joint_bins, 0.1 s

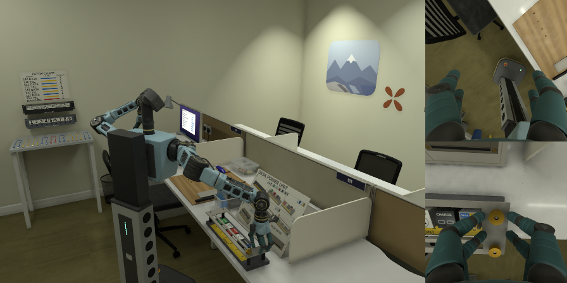R joints 82 137 -111 77 103 -66 53, -18 -705 838, 0 0 -100, -46 -89 0, 34, tips 19 -25 131, 19 25 131, -19 25 131, -19 -24 131. L joints 151 83 -114 126 -62 115 -22, 309 321 1127, 0 1 -100, 34 -94 -1, 112, tips 19 66 131, 19 -66 131, -19 -66 131, -19 66 131. Torso joints 674. Base. Camera -1107 -1225 1672, 79 55 -28, 57 -82 -2

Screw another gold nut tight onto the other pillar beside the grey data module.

125 130 133 130 129 125 128 73 128 128 128 128 128 128 128 128 128 128 128 128 128 128 128 128 128 128 128 255 128 128 128 128 128 128 128 128 128 128 128 128 128 128 128 128
